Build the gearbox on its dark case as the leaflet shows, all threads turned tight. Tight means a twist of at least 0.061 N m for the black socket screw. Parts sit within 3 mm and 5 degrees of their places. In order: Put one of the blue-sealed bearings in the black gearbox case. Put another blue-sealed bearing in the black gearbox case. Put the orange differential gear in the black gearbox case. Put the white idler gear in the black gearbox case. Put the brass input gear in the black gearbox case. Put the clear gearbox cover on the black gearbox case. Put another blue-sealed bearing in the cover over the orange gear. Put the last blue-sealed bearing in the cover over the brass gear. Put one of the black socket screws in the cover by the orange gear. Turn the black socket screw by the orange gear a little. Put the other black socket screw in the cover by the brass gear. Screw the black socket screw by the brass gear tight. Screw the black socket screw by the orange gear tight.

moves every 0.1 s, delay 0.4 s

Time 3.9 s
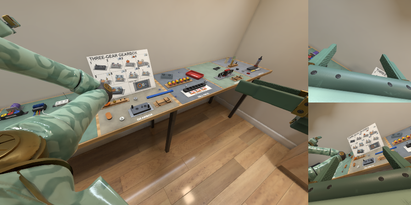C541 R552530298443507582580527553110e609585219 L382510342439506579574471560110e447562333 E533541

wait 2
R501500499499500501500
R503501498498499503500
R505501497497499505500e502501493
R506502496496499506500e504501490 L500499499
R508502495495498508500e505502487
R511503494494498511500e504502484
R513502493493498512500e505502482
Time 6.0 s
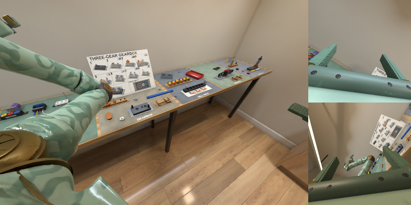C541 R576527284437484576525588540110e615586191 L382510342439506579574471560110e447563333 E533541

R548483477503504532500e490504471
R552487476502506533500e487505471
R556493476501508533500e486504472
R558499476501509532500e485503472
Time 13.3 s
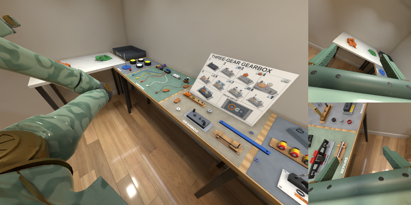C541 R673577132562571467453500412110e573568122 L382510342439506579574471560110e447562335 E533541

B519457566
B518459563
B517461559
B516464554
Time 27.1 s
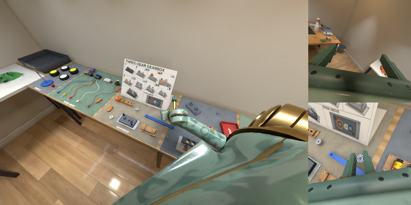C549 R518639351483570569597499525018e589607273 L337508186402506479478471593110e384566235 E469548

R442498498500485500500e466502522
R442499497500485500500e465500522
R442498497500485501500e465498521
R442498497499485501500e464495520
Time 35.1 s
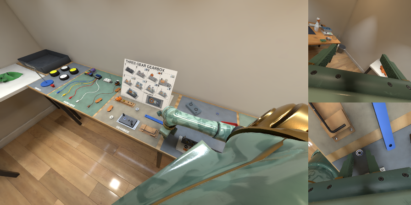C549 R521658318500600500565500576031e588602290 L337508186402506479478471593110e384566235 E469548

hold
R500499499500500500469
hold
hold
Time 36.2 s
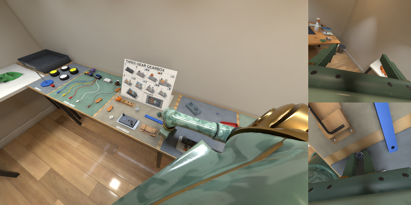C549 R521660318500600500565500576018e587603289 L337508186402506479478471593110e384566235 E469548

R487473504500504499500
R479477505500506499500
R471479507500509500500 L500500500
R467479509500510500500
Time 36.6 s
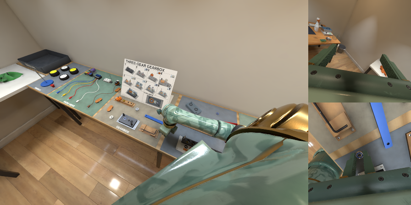C549 R520651318499600500566500575018e588602291 L337508186402506479478471593110e384566235 E469548

R471482508500509500500e470499519
R479487505500506500500
R489493502500503501500
hold
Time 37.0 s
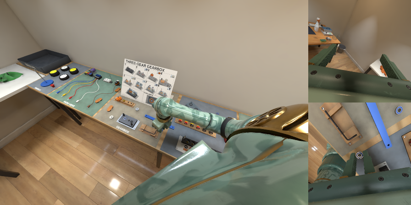C549 R510641320500600501574500568018e580601299 L337508186402506479478471593110e384566235 E469548

hold
hold
hold
B503502500
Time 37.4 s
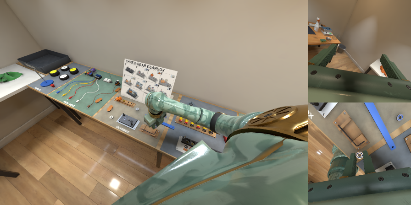C549 R503637323500600500579500562018e571600306 L337508186402506479478471593110e384566235 E469548

B507505499
B512509499
B517513499
B522517498
B526519497
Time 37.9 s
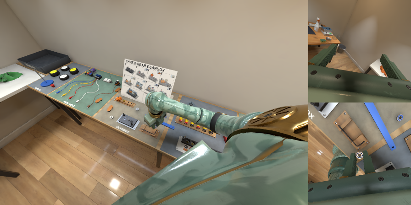C549 R503637323499600501578500562018e571600306 L337508186402506479478471593110e384566235 E469548

B528520497
B529522498
B530523498
R499499500500501499500 B530523497
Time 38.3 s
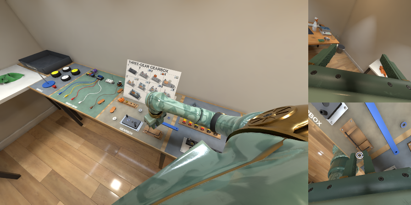C549 R503637323499600501578500562018e571600306 L337508186402506479478471593110e384566235 E469548

B530522497
R500500500500500500500 B528520498
R501500500 B525518498
B521516498
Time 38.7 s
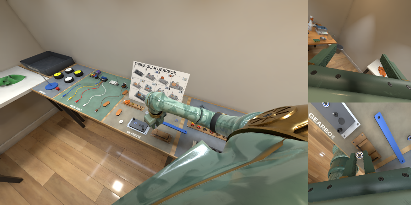C549 R503637323499600500578500562018e571600306 L337508186402506479478471593110e384566235 E469548

B516513498
B511509499
B507505499
hold
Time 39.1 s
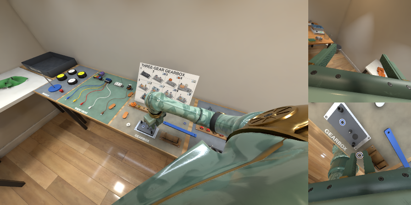C549 R503637322500600500579500562018e571600306 L337508186402507479478471593110e384566234 E469548

hold
hold
hold
hold
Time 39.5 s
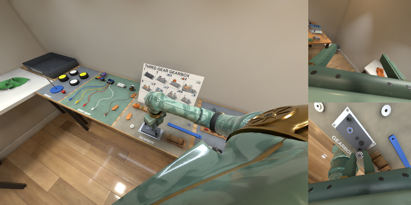C549 R503637323500600500579500562018e571600306 L337508186402507479478471593110e384566235 E469548

hold
hold
hold
R501507502500502500500
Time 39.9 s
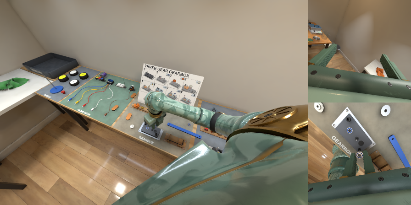C549 R503637323500600500579500562018e571600306 L337508186402506479478471593110e384566235 E469548

R502514505500504500500
R502519504
R502520502500502500500
R501521500
R500521500
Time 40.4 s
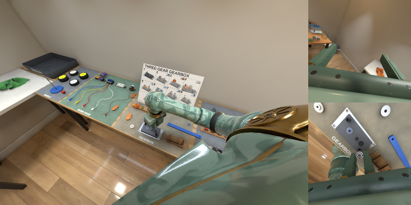C549 R503638323500600500579500561018e571601305 L337508186402506479478471593110e384566235 E469548

R500520500e498508487
R500516499
R500509499
hold
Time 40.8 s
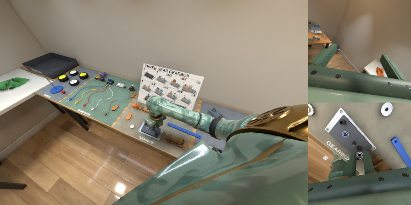C549 R503647324500600500582500558018e570604301 L337508186402506479478471593110e384566235 E469548

R500500500
hold
hold
R501502499
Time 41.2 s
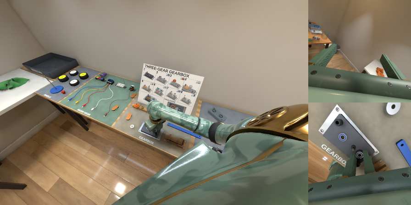C549 R503654324500600500581500558018e570606297 L337508186402506479478471593110e384566235 E469548

R501505499
R501507499
R500506500
hold
hold
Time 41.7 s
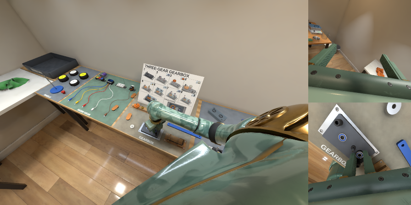C549 R504654324500600500582500558018e570606297 L337508186402506479478471593110e384566235 E469548

hold
R501501499500500500513
hold
hold
hold
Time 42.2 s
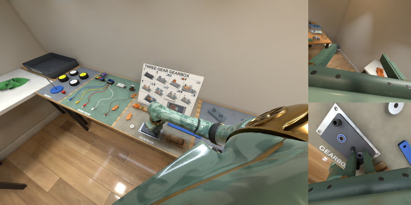C549 R504656324500600500581500558018e570607296 L337508186402506479478471593110e384566235 E469548

R501498501
R501491501
R500482501
R499476502501500501500
R493477511504499503506e496497507
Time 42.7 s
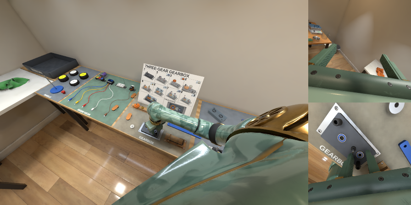C549 R503656324500600500581500558030e570607296 L337508186402507479478471593110e384566235 E469548

R483482525508498506500e490500505
R476489536511498509510e487501505
R473493542514499511500
R471495544515499511506
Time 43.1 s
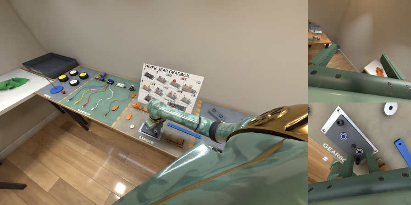C549 R503650324500600501581500558031e571605299 L337508186402506479478471593110e384566235 E469548

R471495545515498512500
R471495544515498512506
R471495544516498512500
R470494544516498512506e488497506
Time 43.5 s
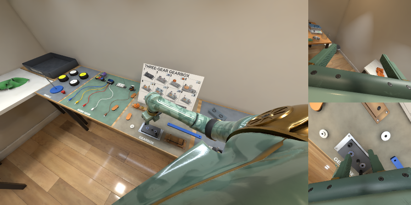C549 R495644338488598515580500560042e566605301 L337508186402507479478471593110e384566235 E469548

R471494544515498513500e487497506
R472495543515498512505e487496507
R473497540514498512500e485496507
R479502531511499509500
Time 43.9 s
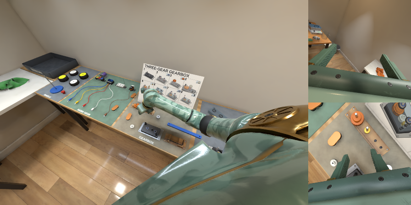C549 R482642357472589535578500562054e561603305 L337508186402506479478471593110e384566235 E469548

R489510517506499505500
R497511506503499503500
R500507501
hold
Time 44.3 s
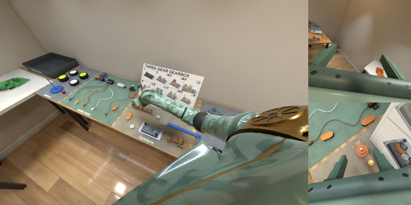C549 R470640375457575551577500564065e555602308 L337508186402506479478471593110e384566235 E469548

hold
hold
R500507499500500500489
R500515499
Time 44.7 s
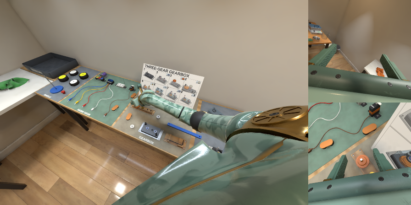C549 R468644380453569554576500565065e552601308 L337508186402506479478471593110e384566235 E469548

R500519500
R500519500
R500516499
R500512499
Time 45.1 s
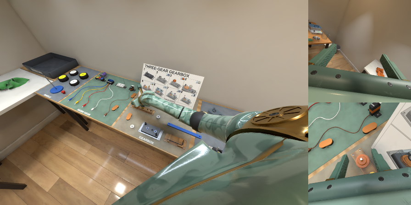C549 R467646380453569554576500565054e552602308 L337508186402506479478471593110e384566235 E469548

R501506500
hold
hold
R500500500500501500460
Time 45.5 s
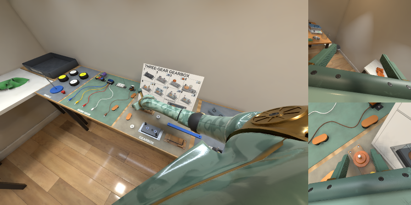C549 R467654379453569554576500565054e550602307 L337508186402507479478471593110e384566235 E469548

R500500500500501500460
R500500499500500500460
hold
hold
hold
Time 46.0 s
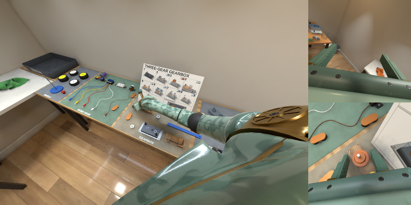C549 R467655380453569555576500565040e550602307 L337508186402506479478471593110e384566235 E469548

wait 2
R500491500
R500481499
R501473498
R503472495e508500499
R508476484e515505492
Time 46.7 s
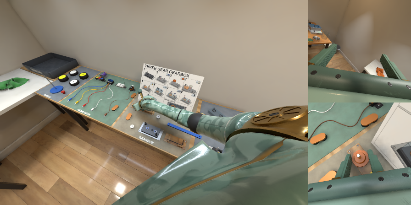C549 R467655380453569555576500565040e550602307 L337508186402506479478471593110e384566235 E469548

R514482471
R519490460
R522496455
R523500452e531511471
